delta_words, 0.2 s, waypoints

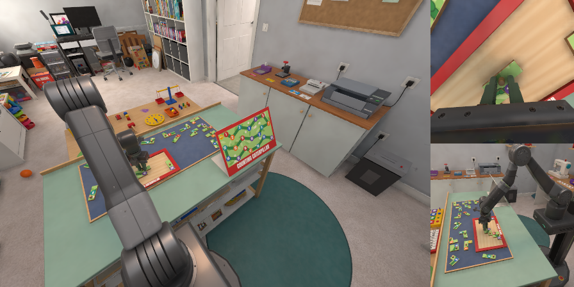R -407 739 574, 0 100 0, 100 0 -1, 19. Base. Head -38 44. Camera 1538, 0 69 72, 100 0 0

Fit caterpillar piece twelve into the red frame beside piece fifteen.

R left 3 up 20 away 3 tipaway 0 open 6 B500500500 E501500
